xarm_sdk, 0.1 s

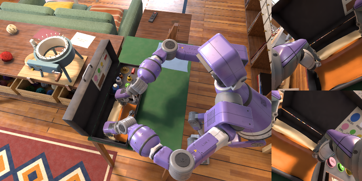R 642 61 61, 1 4 -100, 100 -6 1, 0, tips 16 31 123, 20 45 124, 6 46 124, -12 47 122. L 654 242 61, 0 -5 -100, -100 6 0, 0, tips 16 -33 124, 21 -46 124, 4 -45 125, -13 -47 122. Base. Camera 415 606 1096, 13 -53 -84, -98 -18 -4
right.set_servo_cartesian([642.2, 61.4, 60.8, 179.5, -2.1, 86.3])
right.set_gripper_position(0)
right.move_thumb(15.9, 31.4, 123.5)
right.move_index(20.4, 44.8, 123.7)
right.move_middle(6.0, 45.5, 124.2)
right.move_ring(-12.3, 47.2, 121.7)
left.set_servo_cartesian([654.3, 241.7, 60.6, -179.8, -2.6, -93.7])
left.set_gripper_position(0)
left.move_thumb(15.7, -33.1, 123.8)
left.move_index(21.5, -46.2, 124.3)
left.move_middle(4.1, -44.9, 124.5)
left.move_ring(-12.5, -47.0, 121.7)
base.move(0.0, 0.0, 0.0)

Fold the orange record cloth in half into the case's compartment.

right.set_servo_cartesian([654.5, 61.4, 50.9, 179.4, -2.2, 86.3])
right.move_thumb(19.7, 64.3, 108.9)
right.move_index(18.5, 26.3, 114.1)
right.move_middle(4.8, 36.5, 118.8)
left.set_servo_cartesian([666.8, 240.0, 50.3, -179.7, -2.6, -93.7])
left.move_thumb(19.6, -68.0, 107.6)
left.move_index(18.0, -27.7, 114.7)
left.move_middle(5.2, -36.0, 119.3)
base.move(-0.3, 0.0, 0.0)
